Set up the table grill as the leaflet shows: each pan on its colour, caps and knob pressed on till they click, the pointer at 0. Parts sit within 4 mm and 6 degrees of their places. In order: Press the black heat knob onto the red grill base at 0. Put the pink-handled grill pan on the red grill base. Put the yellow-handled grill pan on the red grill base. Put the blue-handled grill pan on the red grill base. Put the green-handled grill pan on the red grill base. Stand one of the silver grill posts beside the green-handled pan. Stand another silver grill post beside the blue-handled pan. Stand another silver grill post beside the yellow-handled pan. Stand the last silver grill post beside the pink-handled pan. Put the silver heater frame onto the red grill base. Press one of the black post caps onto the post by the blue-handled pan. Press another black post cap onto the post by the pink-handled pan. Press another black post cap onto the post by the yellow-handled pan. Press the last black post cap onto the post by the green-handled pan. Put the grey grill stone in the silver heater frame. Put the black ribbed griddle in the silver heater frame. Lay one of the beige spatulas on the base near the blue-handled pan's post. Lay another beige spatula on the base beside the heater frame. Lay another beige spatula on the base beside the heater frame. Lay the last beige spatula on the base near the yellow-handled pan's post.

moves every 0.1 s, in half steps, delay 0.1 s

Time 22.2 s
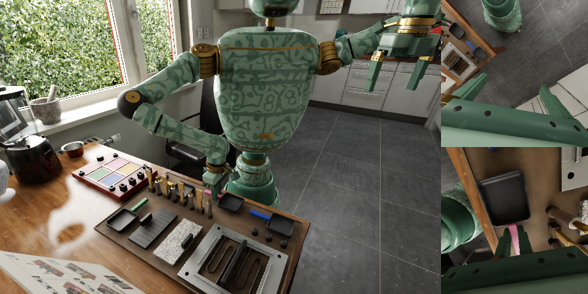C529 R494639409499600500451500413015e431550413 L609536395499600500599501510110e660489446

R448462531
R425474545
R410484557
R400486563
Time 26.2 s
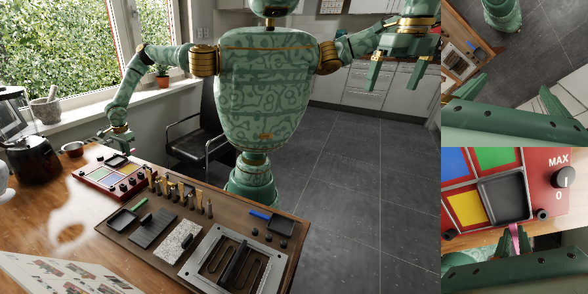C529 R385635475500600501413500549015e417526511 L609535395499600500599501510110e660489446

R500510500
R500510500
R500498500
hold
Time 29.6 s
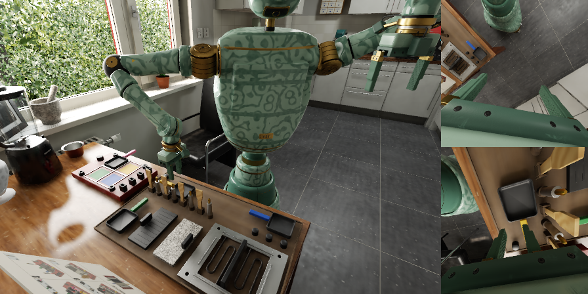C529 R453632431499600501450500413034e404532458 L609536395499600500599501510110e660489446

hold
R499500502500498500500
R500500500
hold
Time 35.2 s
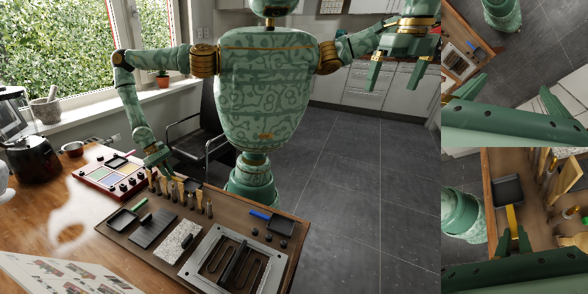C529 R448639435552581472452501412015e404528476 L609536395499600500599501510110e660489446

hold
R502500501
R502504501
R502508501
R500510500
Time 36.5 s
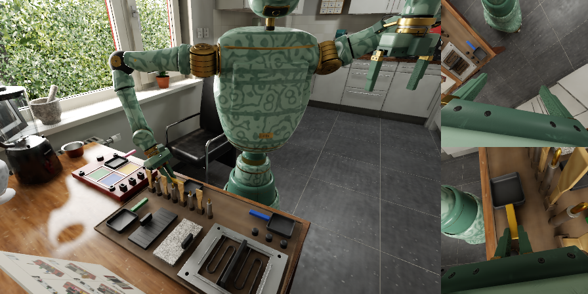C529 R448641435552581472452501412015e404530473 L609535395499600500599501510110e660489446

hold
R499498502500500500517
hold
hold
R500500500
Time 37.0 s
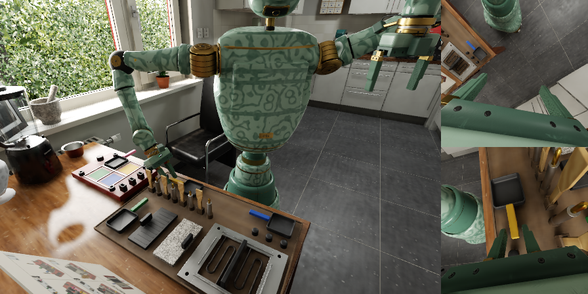C529 R448641435552581472452501412032e404529473 L609535395499600500599501510110e660489446

hold
hold
R500484500
R500466500
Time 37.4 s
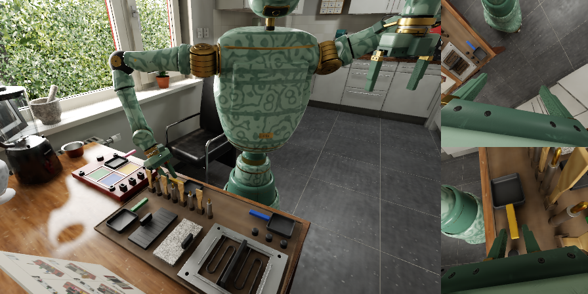C529 R448641435552581472452501412032e404529473 L609535395499600500599501510110e660489446

R502448501503500504500
R505438498505500507500
R508448497507500513500
R508468493508500515500
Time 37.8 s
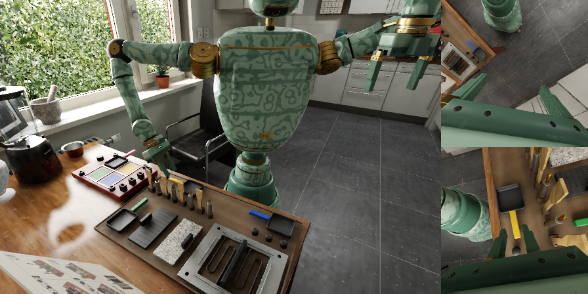C529 R448630435548584475452501413032e404519474 L609535395500600500599501510110e660489446

R508486493508500515500
R508500493508500515500
R510506494508500515500
R511506497508500515500
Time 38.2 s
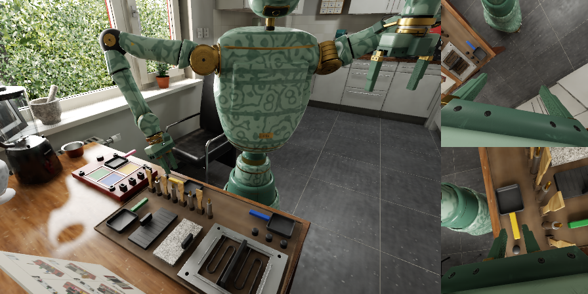C529 R450628434538590480451501413032e405511461 L609535395500600500599500510110e660489446

R509506496509500518500e516496430
R511510492513500523500e519502424
R515512492516500526500e522512423
R516512495517500529500e520516431
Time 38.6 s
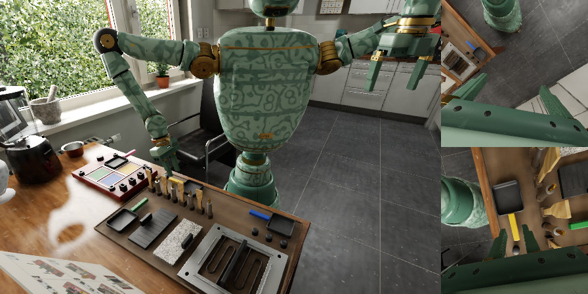C529 R452630432524596487451501413032e408510446 L609535395500600500599500510110e660489446

R514510494517500529500e524526436
R514508494516500526500e524526440
R511506497512500520500
R507504499505500512500
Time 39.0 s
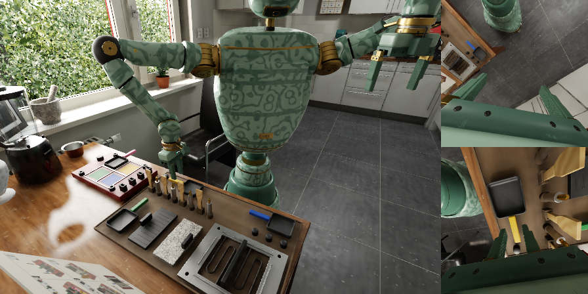C529 R455632431504600499452501412032e413515432 L609535395500600500599501510110e660489446

R505500498502500505500
hold
hold
hold
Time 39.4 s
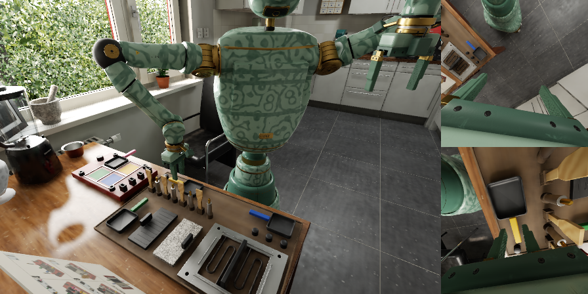C529 R456632431500600501452501412032e416517427 L609535395499600500599501510110e660489446

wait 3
R499500502e491504513
Re476514537
Re467524555
Re466528561
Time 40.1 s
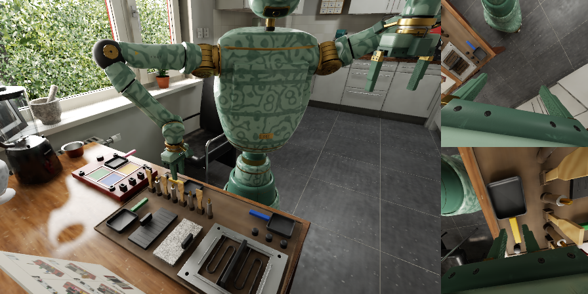C529 R455632431500600501451501413032e413518431 L609536395499600500599501510110e660489446

Re468532567
Re470536570
R499500502e479536561
Re485532551
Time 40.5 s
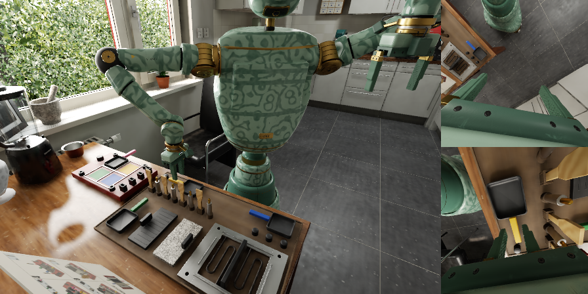C529 R455632431501600500452501412032e407525444 L609536395499600500599501510110e660489446

Re490526537
Re493516523
hold
Re498506508
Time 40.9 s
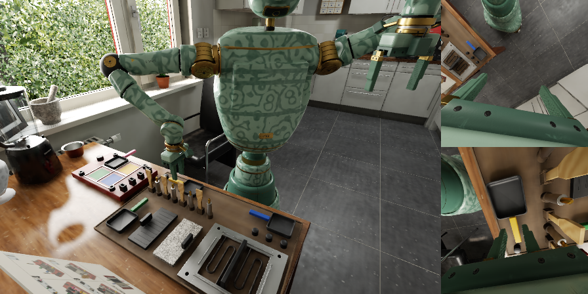C529 R455632431500600500452500412032e405530453 L609535395499600500599501510110e660489446

hold
R500500500
R502508501
R502520501e501526516
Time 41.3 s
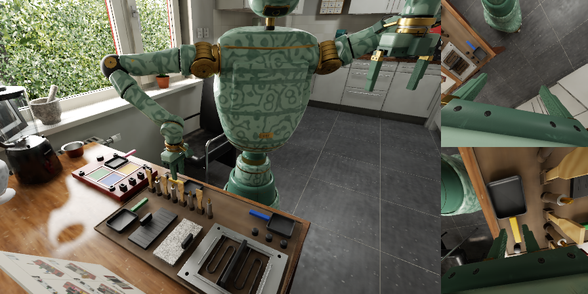C529 R455632431500600500452500412032e405531454 L609535395499600500599501510110e660489446

R499532502501500498500e501536516
R499540502e505540512
R499534502e505536512
R500526500e506532510
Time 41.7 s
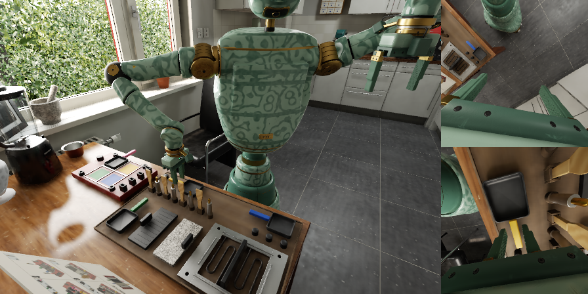C529 R455639431501600501451502413032e405538457 L609536395499600500599501510110e660489446

R500514504e503518506
Re501502498
R500500500
hold
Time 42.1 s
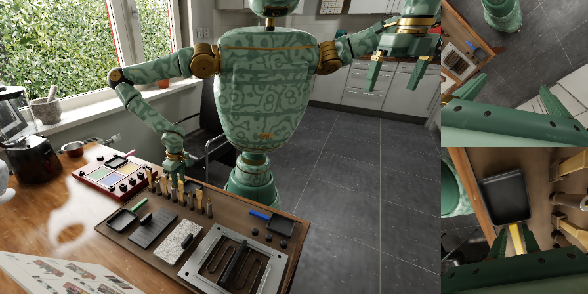C529 R455642431501600501452501412032e405542458 L609536395499600500599501510110e660489446

hold
R500498500500500500468
hold
hold
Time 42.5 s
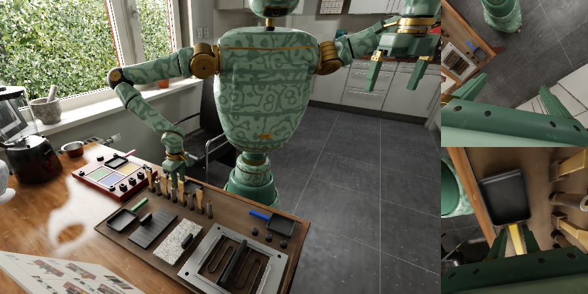C529 R455642431501600501452501412021e405542458 L609535395499600500599501510110e660489446

hold
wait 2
R499484502
R495468504
R483452511
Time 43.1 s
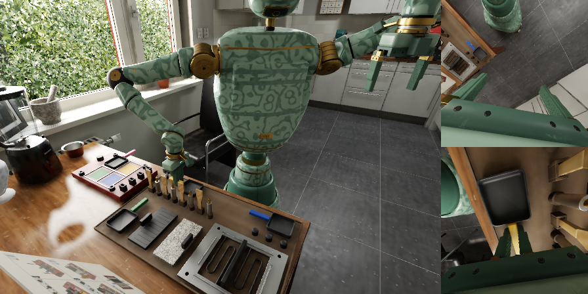C529 R455641431501600501452501413015e405541458 L609536395499600500599501510110e660489446

R468446519
R443448536
R421454553
R406462564
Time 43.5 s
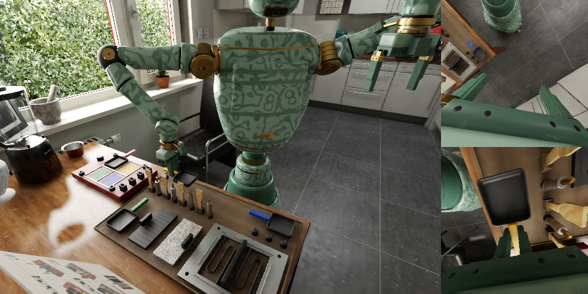C529 R448631435501600500452501413015e406519450 L609536395499600500599501510110e660489446

R399472569500504500500
R409482563500526500500
R422490554502550501500
R437496544502572501500
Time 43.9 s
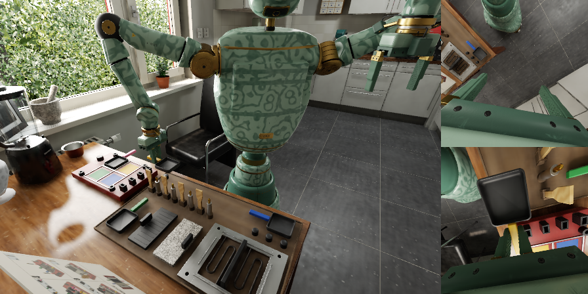C529 R428625449502600500445501417015e410499452 L609536395499600500599501510110e660489446

R447498538500588500500e496492552
R450498535500594500500e497494550
R451498533500594500500
R451498533502594501500
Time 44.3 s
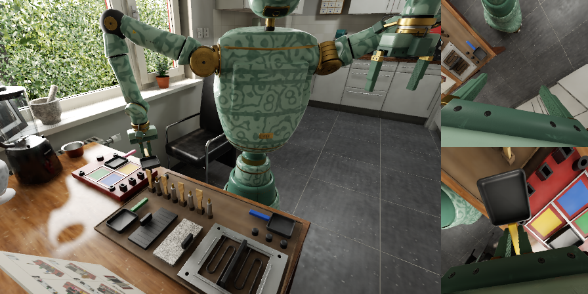C529 R416624457502600500407501463015e410497462 L609535395499600500599501510110e660489446

R454504532501590503500
R458516530501580503500
R466530523500566500500
R476532517500544500500
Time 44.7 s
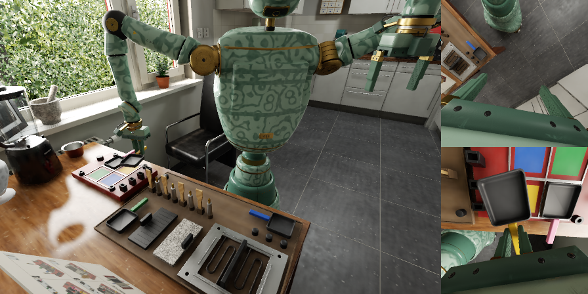C529 R406626464500600500404500528015e409498467 L609536395499600500599501510110e660489446

R486526509499524502500
R495514504499510502500
R499504502
R500500500500500500500
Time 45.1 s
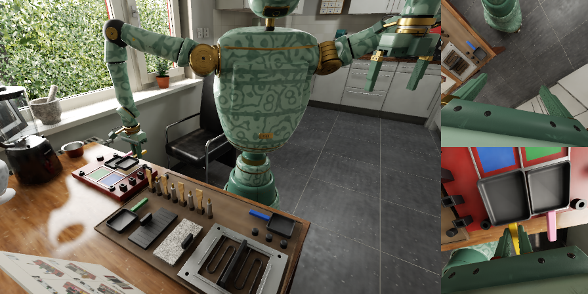C529 R403631466500600500413500549015e407504469 L609535395499600500599501510110e660489446

hold
hold
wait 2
R500500500
R500506500
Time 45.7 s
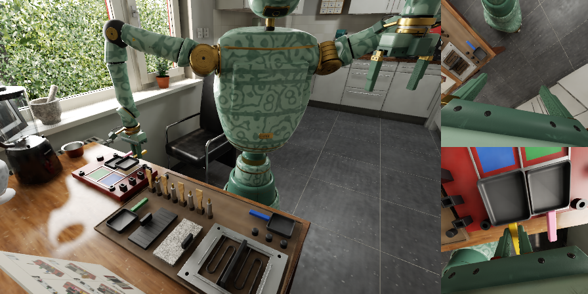C529 R403632466500600500413500549015e407504469 L609535395499600500599501510110e660489446

R502510501
R503510499
R501510498
R500510500
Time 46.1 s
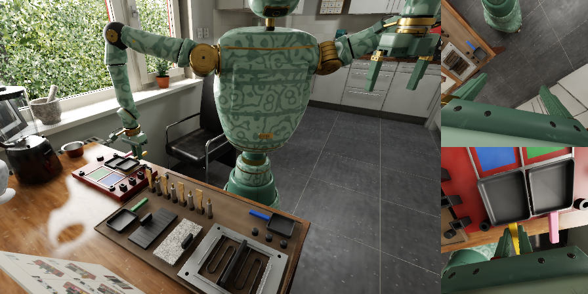C529 R403633466500600500413501549015e406506469 L609535395499600500599501510110e660489446

R500510500
R500510500
R500510500
R499510502
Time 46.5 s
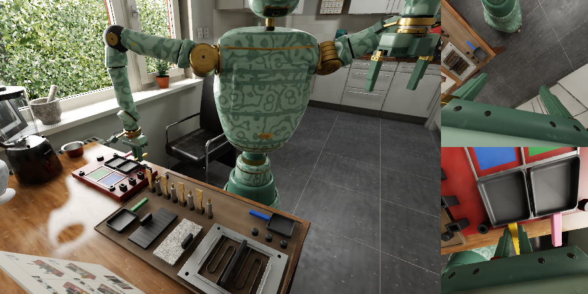C529 R403636466500600500413500549015e406509470 L609535395499600500599501510110e660489446

R500510500
R500498500
hold
hold
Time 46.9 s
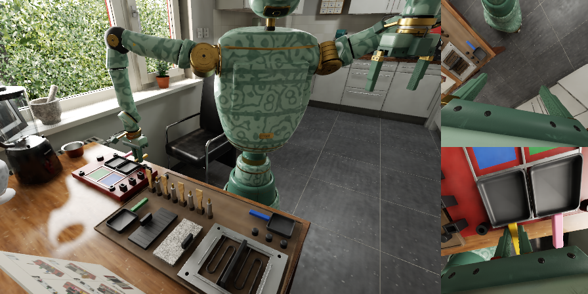C529 R403637466500600499413500549015e405510470 L609536395499600500599501510110e660489446

hold
hold
hold
R500500500501500498514
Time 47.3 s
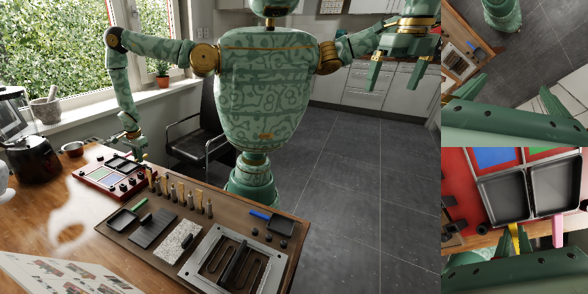C529 R403637466500600500413500549015e405510470 L609535395499600500599501510110e660489446

hold
hold
hold
hold
hold
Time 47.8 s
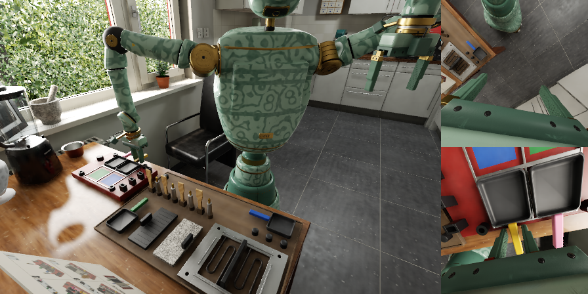C529 R403637466501600500413501549029e405510469 L609535395499600500599501510110e660489446

R500484500
R504466497500502500500
R514458489500506500500
R525462477500510500505
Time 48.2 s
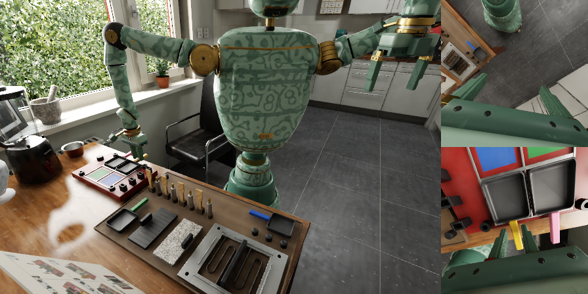C529 R403632465501600500413501550029e406506468 L609535395500600500599501510110e660489446

R544472458500518500500
R565484439500526500500
R584492424500532500500
R597494417500536500500
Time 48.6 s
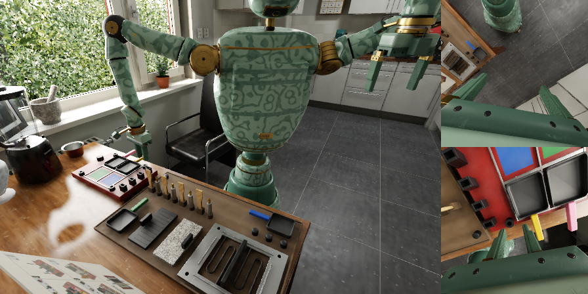C529 R414627455501600500422500562034e408501467 L609535395500600500599501510110e660489446

R602496416500538500500
R604498417500538500500
R605498419500538500500
R607500420498540499500
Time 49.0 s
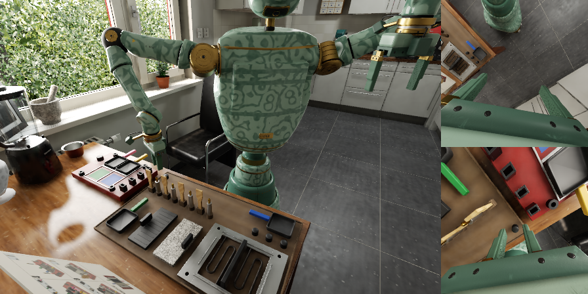C529 R436626437500600501442500581034e405510466 L609535395500600500599501510110e660489446

R608500423498540499500
R608500426500538500500
R611500429500538500500
R613500430500540500500e537612416
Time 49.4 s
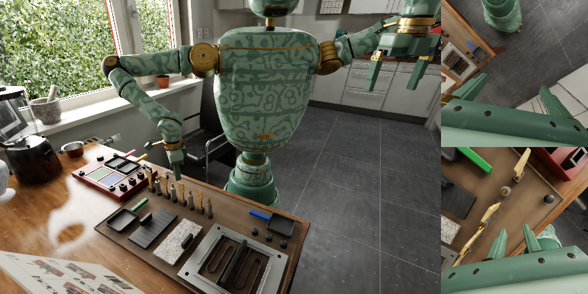C529 R459626421501600501467500594034e405531455 L609535395500600500599501510110e660489446

R615500431500540500500
R614500433499538502500
R615500438499538502500
R619500440498538499500
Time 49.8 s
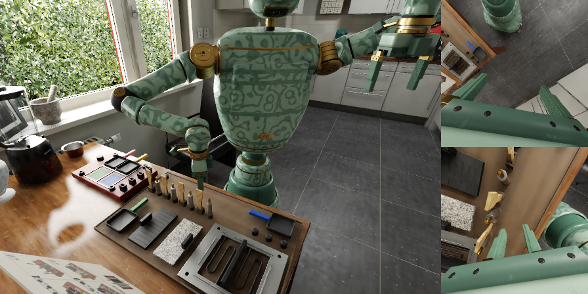C529 R483627407500600501495499600034e415554436 L609535395500600500599500510110e660489446

R619502444498538499500
R618504446498538499500
R620512447500538500500
R617518452500538500500
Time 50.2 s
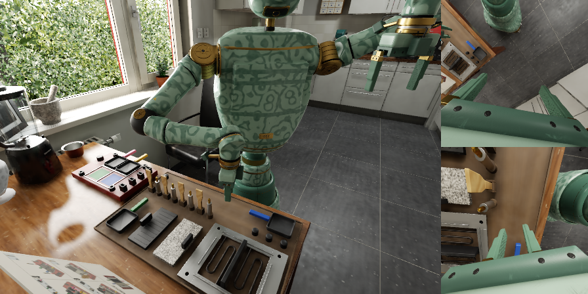C529 R508628395500600501523499597034e436566417 L609535395500600500599500510110e660489446

R610520458498534499500
R597518465498530499500
R571512476498522499500
R544508485498514499500
